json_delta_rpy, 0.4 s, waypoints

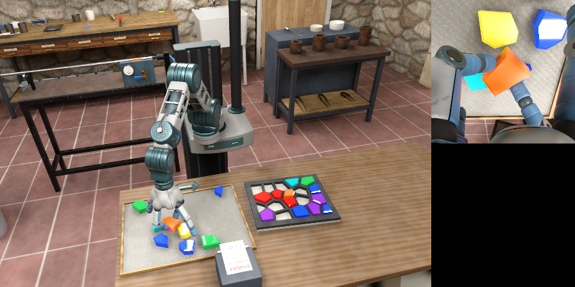R 574 -235 886, 0 -1 -100, 70 -71 1, 33, tips 0 -25 156, 101 0 155, 0 27 157, -99 0 155. Base. Camera 1408 -202 1729, -82 14 -55, 20 98 -5

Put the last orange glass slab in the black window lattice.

{"arm": {"position": {"x": 4.6, "y": 115.0, "z": 0.9}, "rotation": {"roll": 0.3, "pitch": 0.2, "yaw": 12.8}, "grip": 0.11, "thumb": {"thumb_x": 0.0, "thumb_y": 19.4, "thumb_z": -9.5}, "index": {"index_x": -3.4, "index_y": 0.0, "index_z": 1.6}, "middle": {"middle_x": 0.0, "middle_y": -29.8, "middle_z": -15.9}, "ring": {"ring_x": 1.0, "ring_y": 0.0, "ring_z": 0.5}}, "base": {"forward": 0.1, "left": 0.0, "turn_left": 0.0}}
